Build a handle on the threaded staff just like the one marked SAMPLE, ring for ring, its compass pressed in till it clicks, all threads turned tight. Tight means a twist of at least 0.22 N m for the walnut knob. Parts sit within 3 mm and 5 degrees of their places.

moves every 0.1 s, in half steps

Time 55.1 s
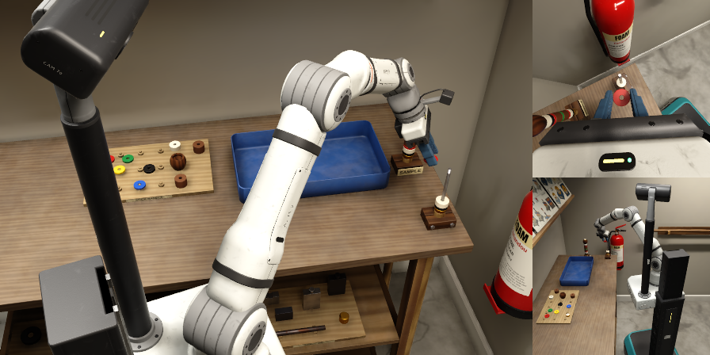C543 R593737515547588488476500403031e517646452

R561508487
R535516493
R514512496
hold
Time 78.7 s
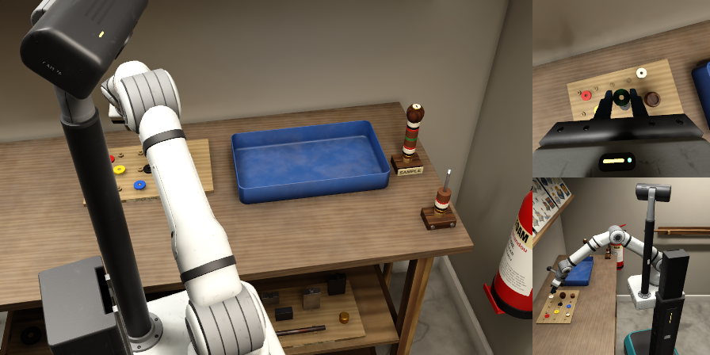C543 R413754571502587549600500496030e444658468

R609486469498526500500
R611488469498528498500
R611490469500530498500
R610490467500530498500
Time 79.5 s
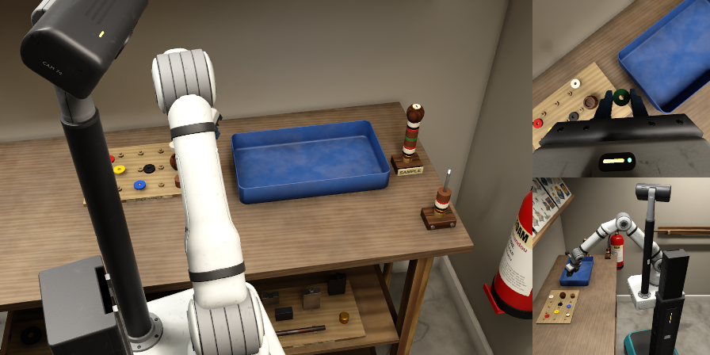C543 R461749557523587543588500453030e462642459

R608490467500534500500
R608490467498534500500
R610488467498534500500
R610490467500536498500
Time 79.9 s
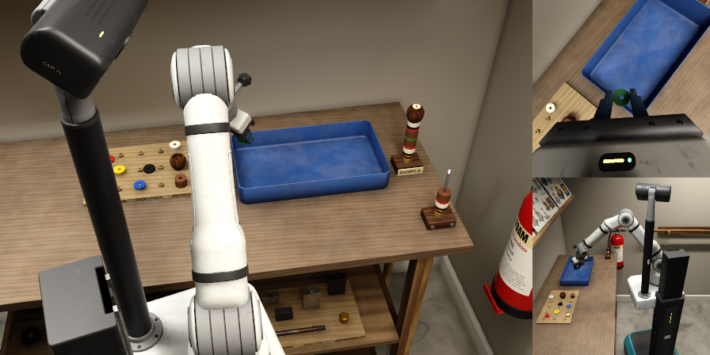C543 R484747550532588536574500433030e470639456

R610488467500536498500
R608490467500534498500
R610490467500534500500
R610490467500534500500
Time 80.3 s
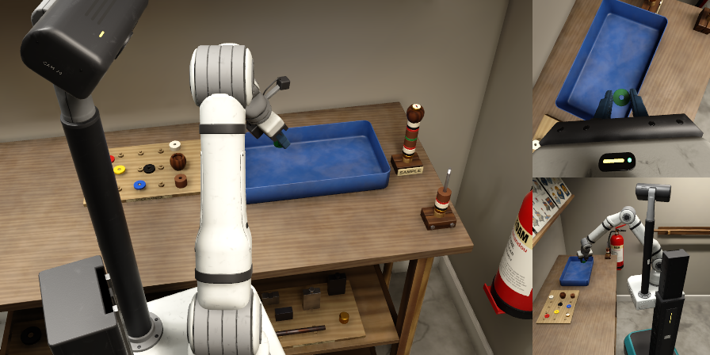C543 R507745543540588527555500417030e478637453

R608488465500534500500
R608488465500534498500
R608488465500534498500
R608490467500532500500
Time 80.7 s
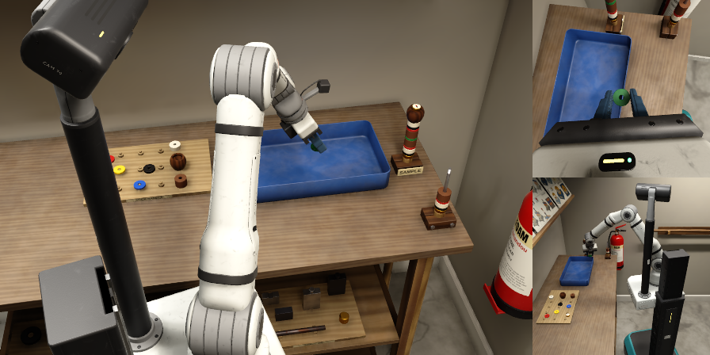C543 R526743537545587518536500407030e487636452

R608490465500532500500
R608488465500532500500
R608488465500530498500
R608490467500528498500
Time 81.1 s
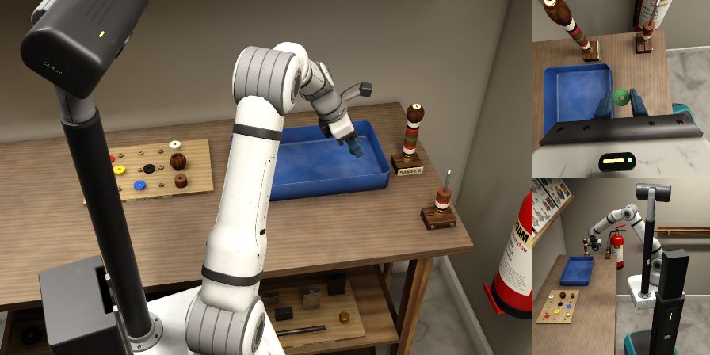C543 R552740529548588506512500401030e496638452

R608490467500528500500
R608488465500528500500
R606488466500526498500
R606490466500524498500
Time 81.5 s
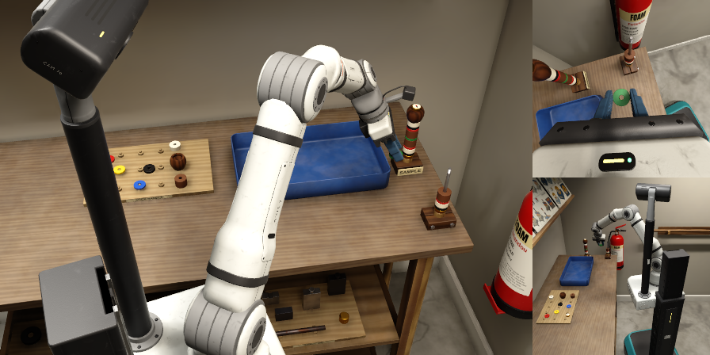C543 R574738522548588497493500400030e506641452

R606488468500524500500
R606490468500522500500
R598494469500518498500
R585500473500512498500
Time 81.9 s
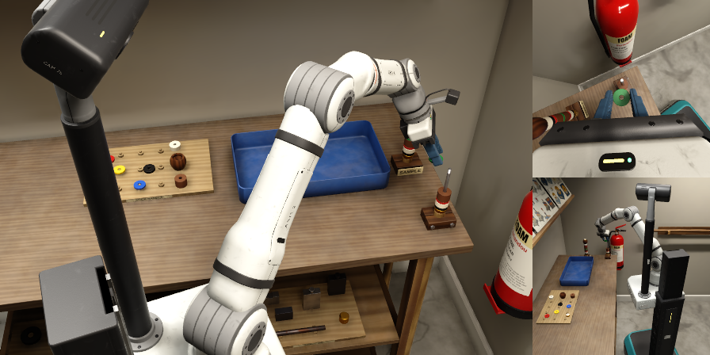C543 R595737515547588489478500402030e517646452

R558508481500506500500
R533516491
R514514496
R504504499500500498500
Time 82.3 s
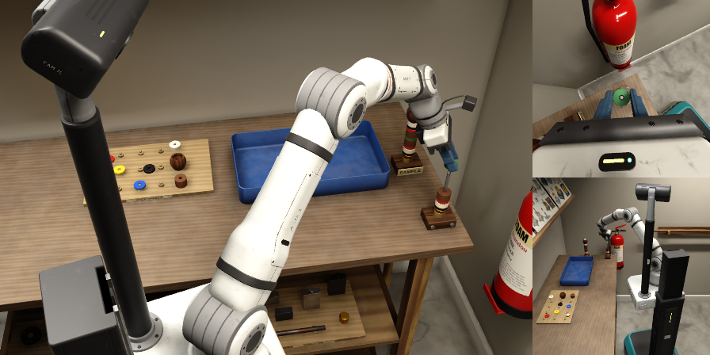C543 R602740513547588489476500403030e522650453

hold
hold
hold
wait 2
R498508500
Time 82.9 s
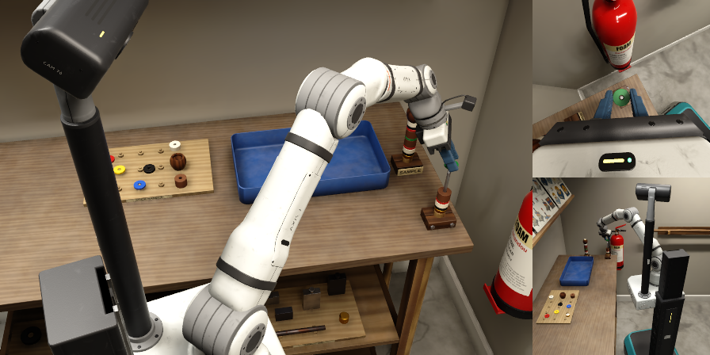C543 R602739513547587489476500403030e522650453

R498516500
R498524500
R500530500
R500544500
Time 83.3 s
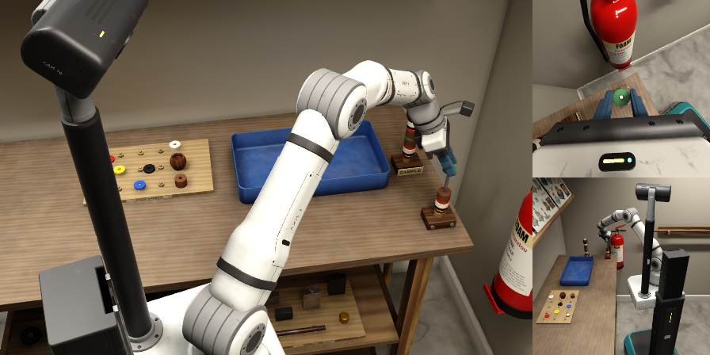C543 R602744513547587489476500403030e523651454

R500556502
R500560500
R500556500
R500542500
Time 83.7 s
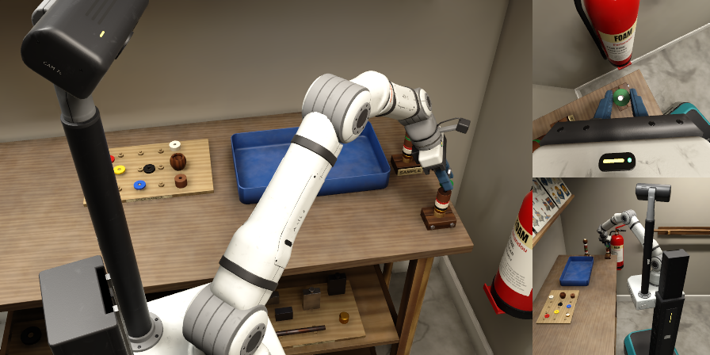C543 R602756513547587488476500403030e525656457

R500528500
R500512500
hold
hold
hold
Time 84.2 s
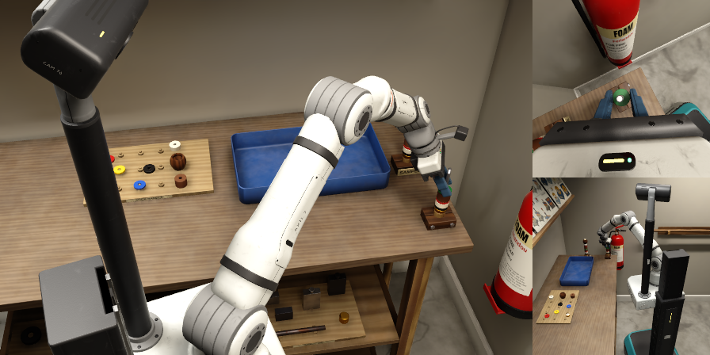C543 R602759513547587489476500403030e526658458

R500498500500500500512
hold
hold
hold
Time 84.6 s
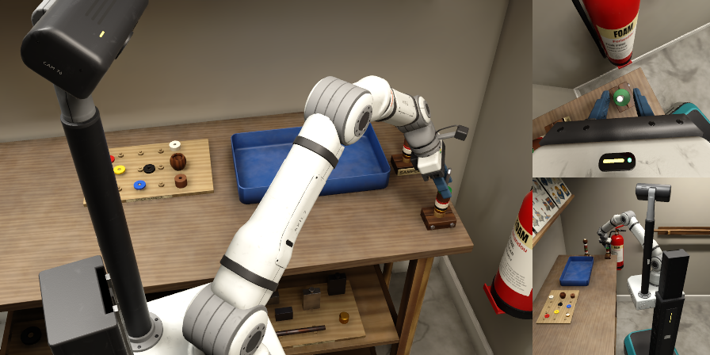C543 R602759513547588489476500403042e526658458

hold
hold
R484498502
R467494507
R440490515
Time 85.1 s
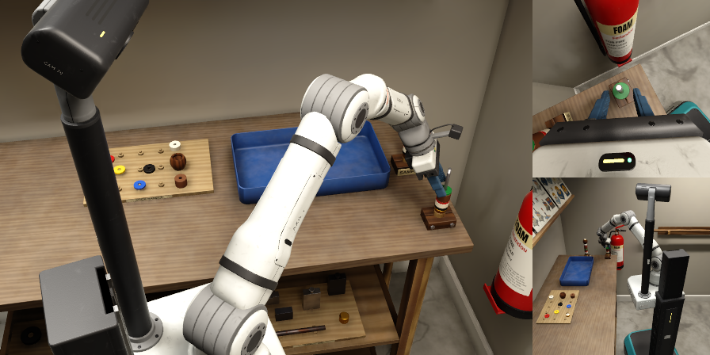C543 R597759514547588489476500403042e524656458

R418486521500502500500
R400490523500504500500
R390494525500504500500
R384500524500506500500
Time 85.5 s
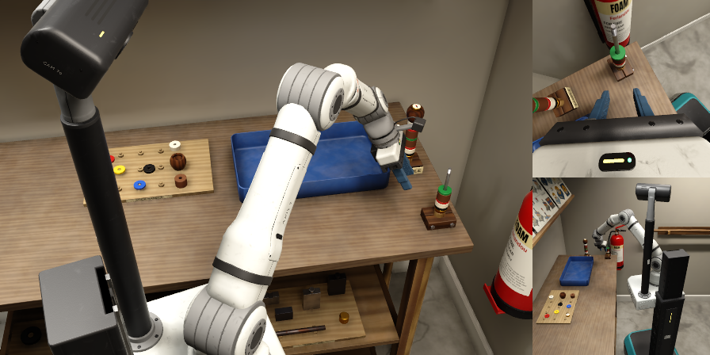C543 R576757519547587488474500403042e514651460

R384502524500506500500
R384506524500508502500
R386506523500508502500
R386506523500508500500
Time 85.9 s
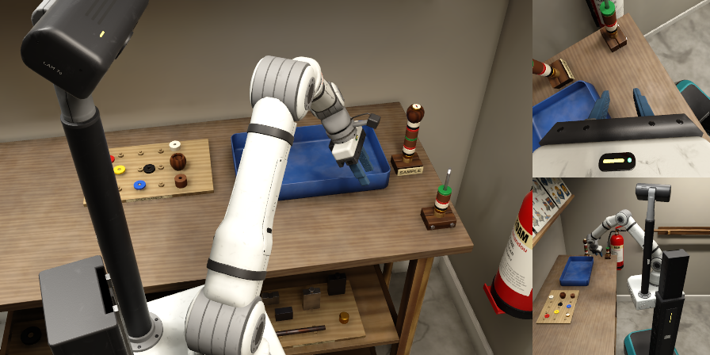C543 R553758524546587485469501405042e502649463

R384506522498508500500
R384506522498508502500
R384506524500508502500
R386506523500508502500
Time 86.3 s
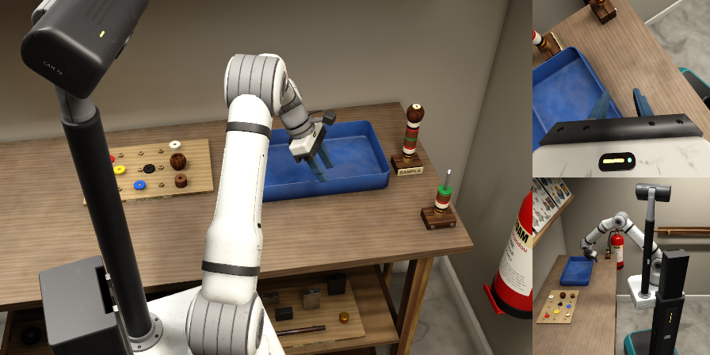C543 R528759529545587482463500407042e491650467

R384506524500508500500
R384506524500508500500
R384506524500510502500
R386504523500510502500
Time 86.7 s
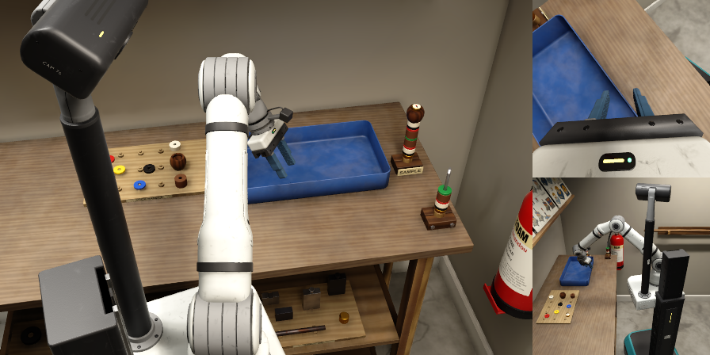C543 R504760534544587479457500410042e479653471

R386506523500508502500
R386506521500508500500
R386506521500508500500
R386506523500508502500
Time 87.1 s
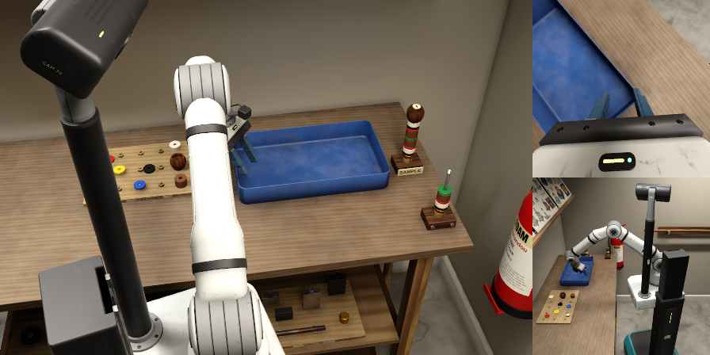C543 R481761539543587477452500412042e467658475

R384506524498508502500
R384504522498508500500
R386506521500506500500
R386506523500506502500
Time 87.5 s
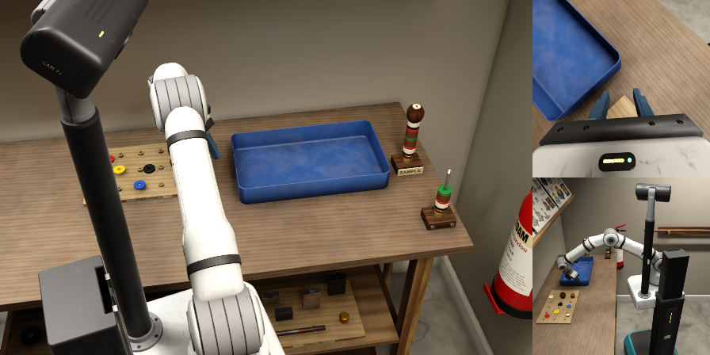C543 R457762544542587474448500415042e455667478

R392510523500506502500
R408530518
R431548513500502500500
R461550508
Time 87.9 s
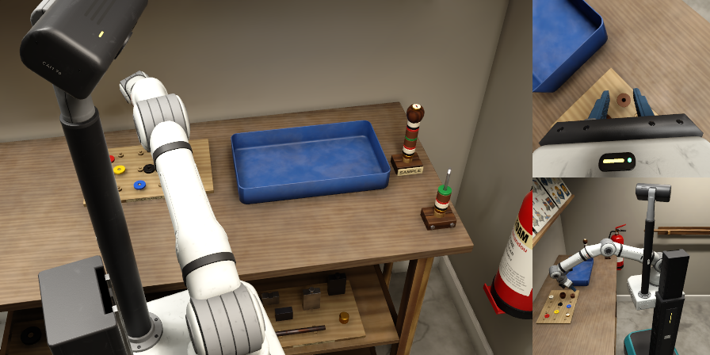C543 R439769547541587473446500416042e445680482

R486540504
R498522500
R500508500
hold
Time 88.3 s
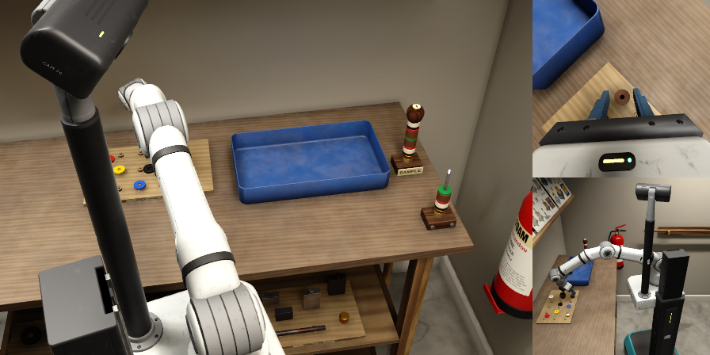C543 R438774548541587473446500416042e444685483

hold
hold
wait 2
R500508500502508500500
R498520498502514500500
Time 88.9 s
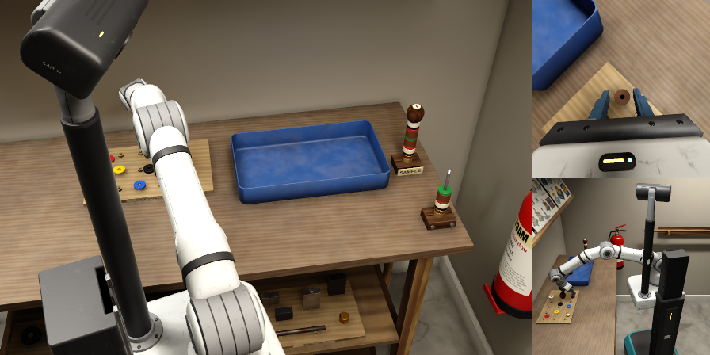C543 R438775548540588473443500418042e444685483

R498530498500512500500
R500534500
R500530500
R500526500
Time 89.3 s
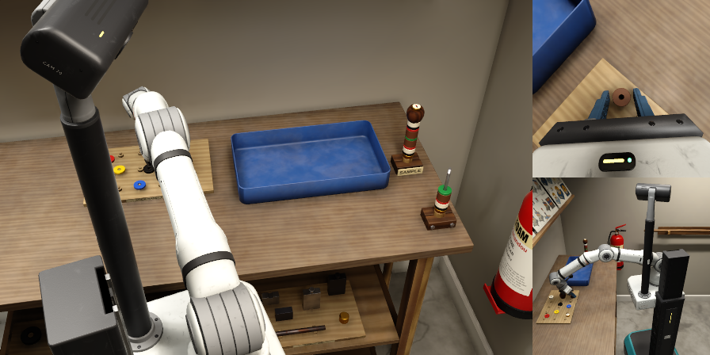C543 R438781547539587471440500420042e444690485

R500514500
hold
hold
R500500500500500500460
R500500500500500500460
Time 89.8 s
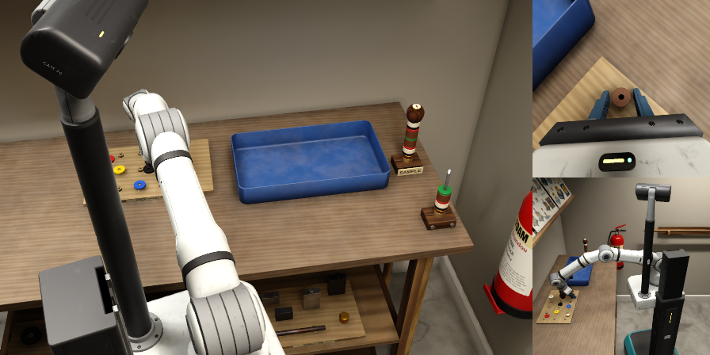C543 R438782548539587471440500420042e444691485

R500500500500500500460
R500498500500500500466
hold
hold
R500500500
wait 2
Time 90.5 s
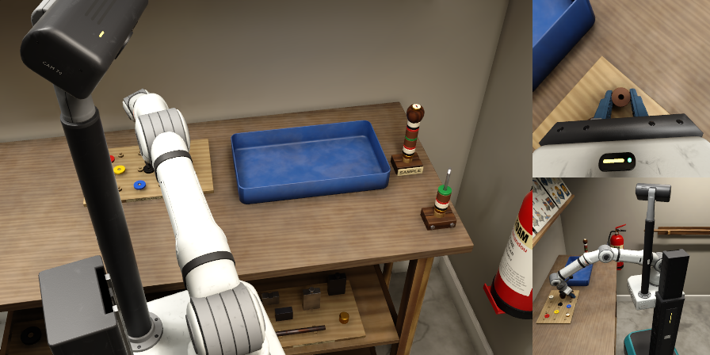C543 R438782548539587471440500420030e444691485

R500484500
R500466500
R502442500
R506424497
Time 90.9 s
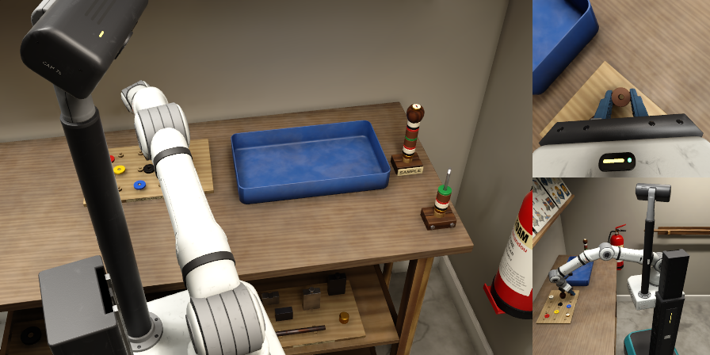C543 R438774548539588471440500420030e444687484

R517412495500502500500
R533410493
R557422487
R578436484500502500500
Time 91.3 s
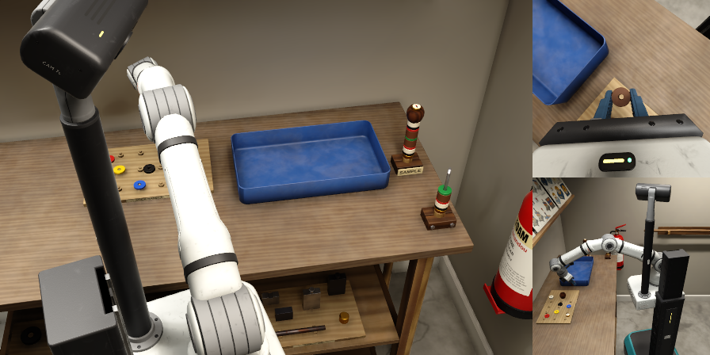C543 R447757546538588471439500421030e449674480

R594456480
R604472478498502500500
R610482477498502498500
R612484479500504498500
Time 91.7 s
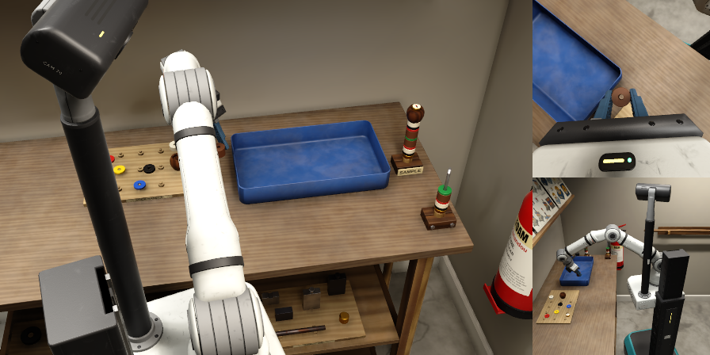C543 R469751541538587470438500422030e460662476

R612486477
R611486475500502500500
R610486477500502500500
R610486477
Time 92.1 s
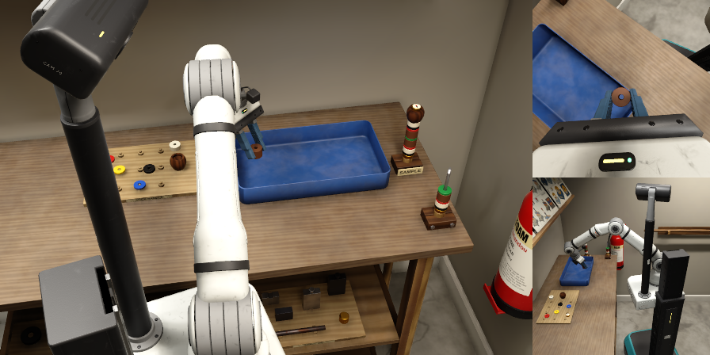C543 R492749536537588469436500423030e472654472

R612486477500502498500
R612486477500504500500
R612486477
R612486477500502500500
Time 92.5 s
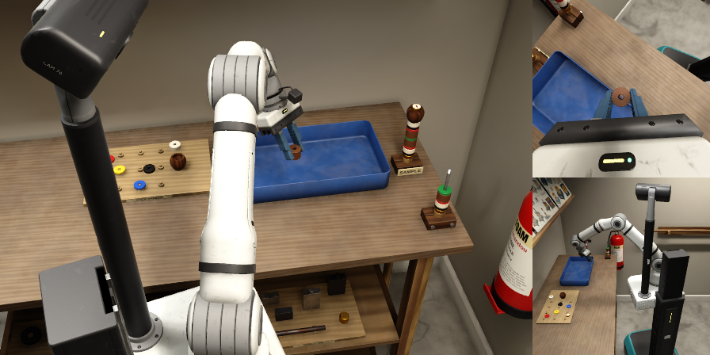C543 R515746531536588469435500424030e483650468

R610486475500502498500
R610486477500502498500
R610486477500502498500
R612486477500504500500
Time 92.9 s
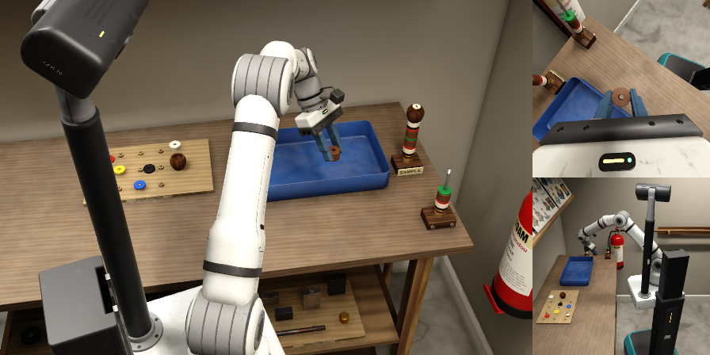C543 R538743526536588468433500425030e494649465

R611484475
R612486477
R610486477500502498500
R610486477
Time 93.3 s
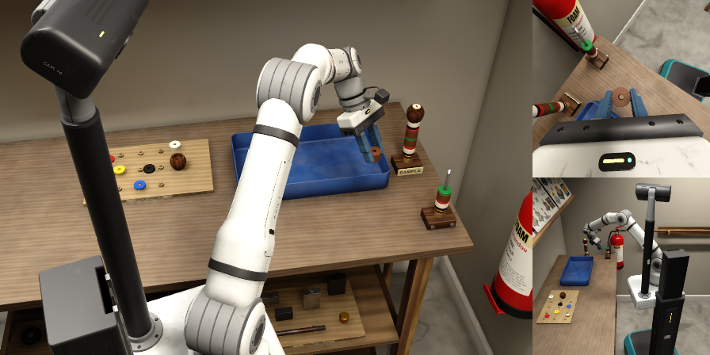C543 R561740521535588467432499427030e505650463

R611486475500502498500
R611486475
R610486477502502500500
R608488477
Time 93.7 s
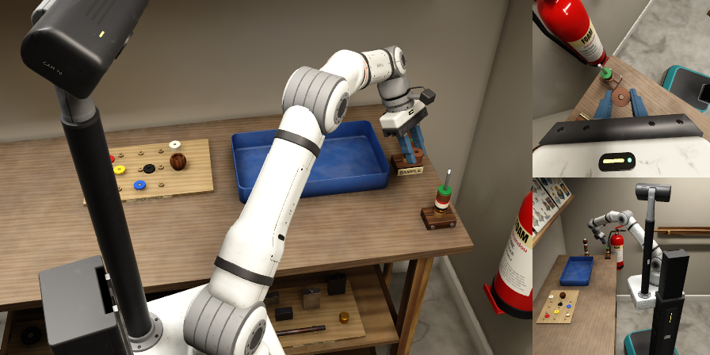C543 R584738516534588467431500428030e516654461

R602490478500502498500
R588498480
R561508487
R535516493
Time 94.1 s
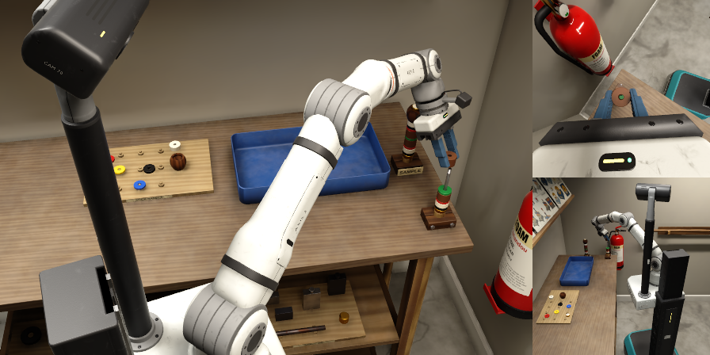C543 R600738513534588466430500428030e526660461

R514512498
R504504499
hold
hold
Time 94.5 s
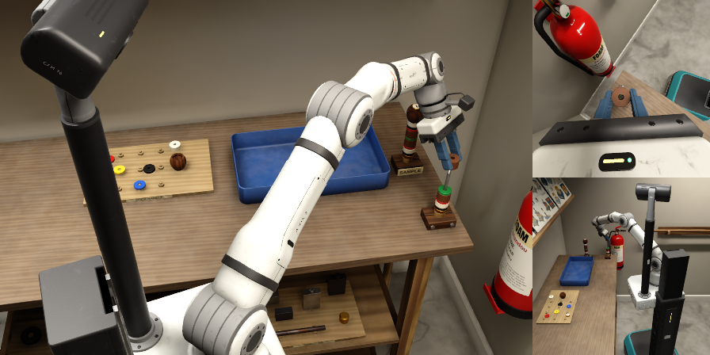C543 R601739513535587466431500428030e527662461

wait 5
R500508500
R500516500
R500522500
R500526500
